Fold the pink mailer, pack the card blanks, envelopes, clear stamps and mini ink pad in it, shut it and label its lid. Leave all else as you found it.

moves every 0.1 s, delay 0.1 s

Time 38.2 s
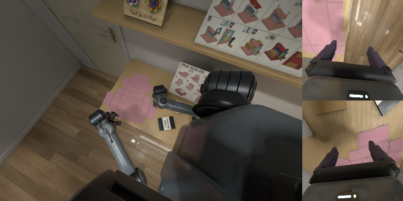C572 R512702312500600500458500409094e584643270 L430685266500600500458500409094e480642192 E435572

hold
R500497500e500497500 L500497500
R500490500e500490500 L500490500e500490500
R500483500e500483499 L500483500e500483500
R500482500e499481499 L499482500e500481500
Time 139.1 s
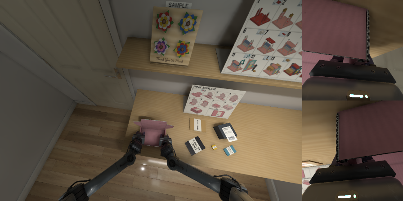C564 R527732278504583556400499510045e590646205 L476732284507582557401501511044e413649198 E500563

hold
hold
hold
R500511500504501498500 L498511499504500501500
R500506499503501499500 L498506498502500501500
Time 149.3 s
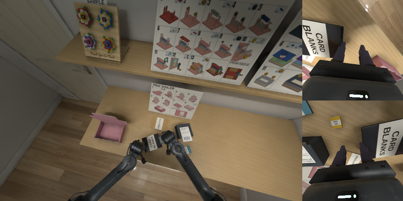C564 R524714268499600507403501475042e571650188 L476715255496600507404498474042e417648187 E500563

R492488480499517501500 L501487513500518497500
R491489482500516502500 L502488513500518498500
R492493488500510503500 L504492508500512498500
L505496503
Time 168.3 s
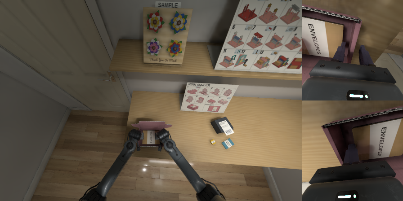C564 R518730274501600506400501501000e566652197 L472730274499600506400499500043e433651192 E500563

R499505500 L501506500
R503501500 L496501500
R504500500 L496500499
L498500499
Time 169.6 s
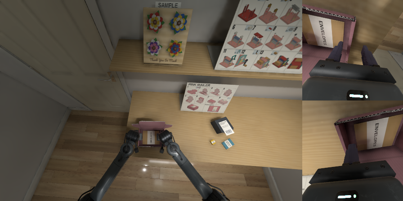C564 R521716272500599512400500501000e573650192 L471717272501599512400501501058e427650187 E500563

R518486467505500500500 L497485466505499500500
R513493478 L498493477503499500500
R504498493 L499499493501500500500
L499500501
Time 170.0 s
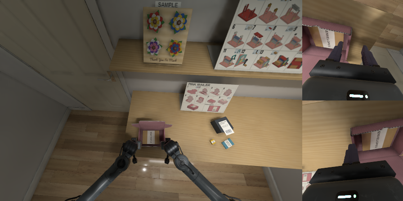C564 R527709260500598519400500500000e589645185 L470709260501598519400501500058e411646183 E500563

hold
L501500499
hold
B501496497
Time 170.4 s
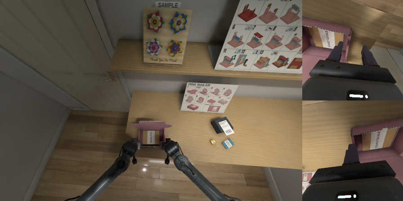C564 R527709260500598519400500500000e589645184 L470709260501598519400501500058e411646183 E500563

B503487488
B505474475
B508462462
B510451452
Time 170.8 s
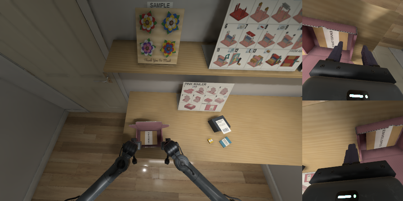C564 R526709260500598519400499501000e589645185 L469709260500598519400500500058e411646183 E500563

B511445446
B511442443
B510442443
B510445447
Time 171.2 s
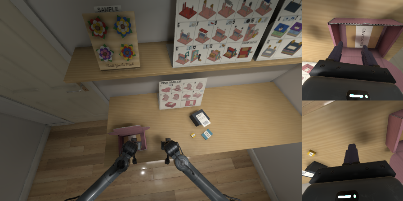C564 R527709260500598519400500500000e589645184 L470709260501598519400501500058e411646183 E500563

B509453454
B507463463
B505475474
B503488487
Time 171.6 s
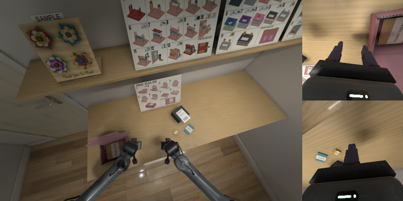C564 R527709260500598519400500500000e588645184 L470709260501598519400501500058e410646183 E500563

B504495492
B511493483
B520484467
B529475451
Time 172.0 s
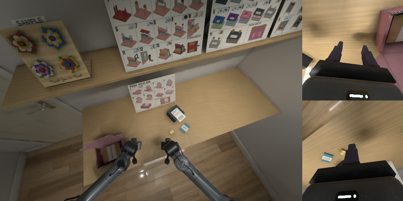C564 R526709260499598518400499500000e589645185 L469709260500598519400500500058e411646183 E500563

B536469440
R501500501 B539465434
B540464432
B538466434
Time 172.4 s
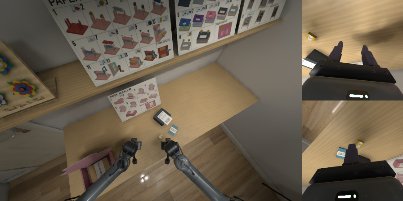C564 R527709260500598519400499500000e589645184 L470709260500598519400500500058e411646183 E500563

B534470441
B529475451
B521482464
B511490480
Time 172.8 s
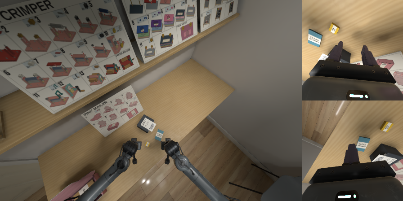C564 R527709260500598519400500500000e588645184 L470709260500598519400500500058e411646183 E500563

hold
hold
hold
hold
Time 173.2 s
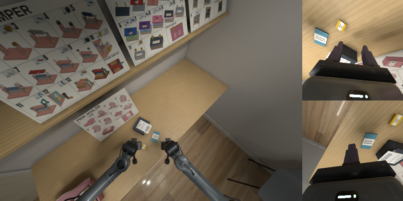C564 R527709260499598518400499500000e588645184 L470709260500598519400500500058e411646183 E500563

hold
hold
R494503504500503500540 L491500500
R488507508500506500540 L483500500
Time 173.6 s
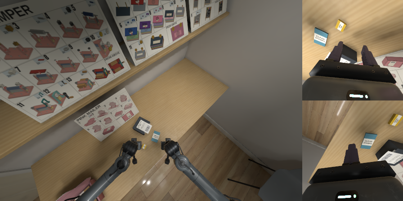C564 R527709260500598519400500500000e589645184 L470709260501598519400501500058e411646183 E500563

R484508510500508500540 L486500500
R485508510500508500540
R486508510500507500540
R485508509500507500540 L500500500
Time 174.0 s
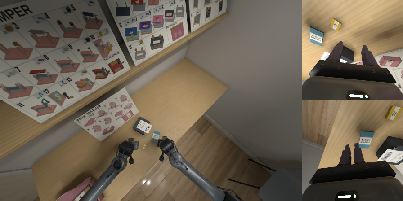C564 R521713264502598518401500511022e585648192 L465709260501598519400501500058e412645178 E500563

R485508509500508500540
R485507510500508500529
R485507510500507500500
R486508510500507500500
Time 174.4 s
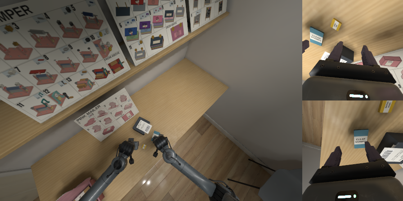C564 R514716268504598518403500523080e579650200 L465709260501598519400501500058e412645178 E500563

R485508509500507500500
R486507508500507500500
R492504505500504500500
R498505502
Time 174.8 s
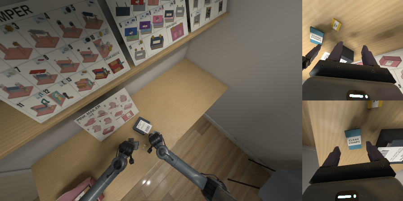C564 R508720272506598517406500533080e571651205 L465709260500598519400500500058e412645178 E500563

R502520504
R502536506
R501533505
R502522504
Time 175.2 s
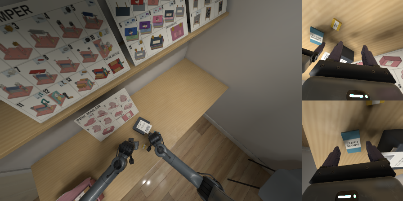C564 R508728274507598517406500534080e567652205 L465709260501598519400501500058e412645178 E500563

R502510502501500501500
hold
R500500500
hold
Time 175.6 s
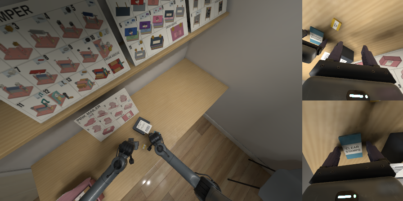C564 R508734275506598518406499535080e564652204 L465709260501598519400501500058e412645178 E500563

hold
hold
hold
R499500500 L499500500
hold
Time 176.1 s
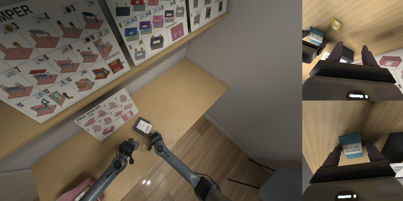C564 R508734276506598518406499535080e564652204 L465709260501598519400501500058e412645178 E500563

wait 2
R500499500500500500460
R500499500500500500460
R500500500500500500460
hold
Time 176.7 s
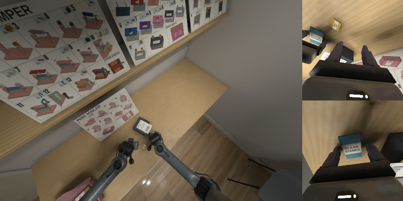C564 R508734275506598518406499534080e564652204 L465709260501598519400501500058e412645178 E500563

R500500500500500500460
R500500500500500500460
R500500500500500500490
R500500500500500500490
R500500500500500500490
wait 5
R500494499
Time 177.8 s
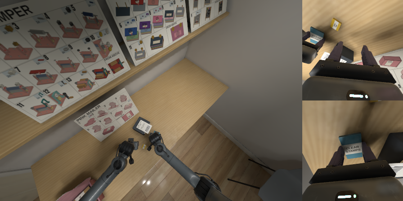C564 R508734275506598518406499535055e564652204 L465709260501598519400501500058e412645178 E500563

R499486497
R498473494
R498461491 L503502498500502500500
R501458489500498499500 L517510493500511500500
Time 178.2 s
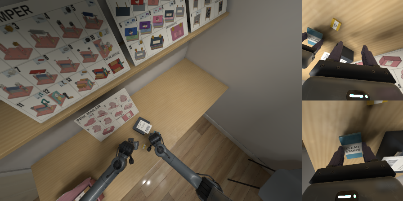C564 R507727274505598518406499534055e567652204 L465709260501598519400501500058e412645178 E500563

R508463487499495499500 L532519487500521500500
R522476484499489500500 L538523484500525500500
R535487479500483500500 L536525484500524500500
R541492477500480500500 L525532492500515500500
